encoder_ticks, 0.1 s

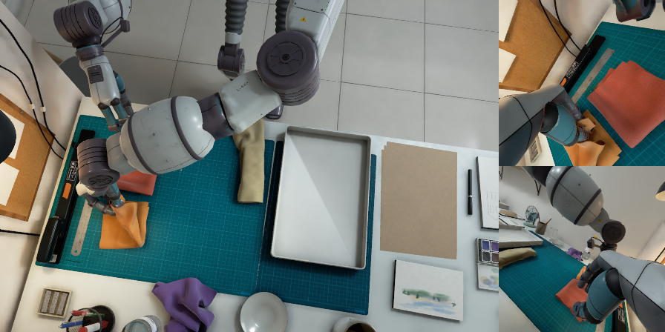R joints 16 25 17 133 48 -71 -4, 560 -293 129, 25 24 -94, 92 25 31, 30, tips 21 33 153, 30 83 154, 6 83 154. L joints 106 -8 -103 56 -100 52 144, 788 -301 43, 37 31 -88, 8 93 36, 0, tips 20 -47 154, 30 -65 156, 6 -64 154. Torso joints 447. Base. Camera 924 78 1038, -29 -3 -96, -14 99 1
2229,2331,2236,3566,2596,1241,2004,30,21,33,153,30,83,154,6,83,154,3251,1955,877,2686,914,2639,3689,0,20,-47,154,30,-65,156,6,-64,154,447,0,0,2048

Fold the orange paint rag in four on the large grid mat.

2230,2331,2237,3567,2597,1241,2004,30,21,33,153,30,83,154,6,83,154,3239,1963,899,2692,888,2652,3694,0,22,-59,151,29,-55,153,6,-63,153,447,0,0,2048
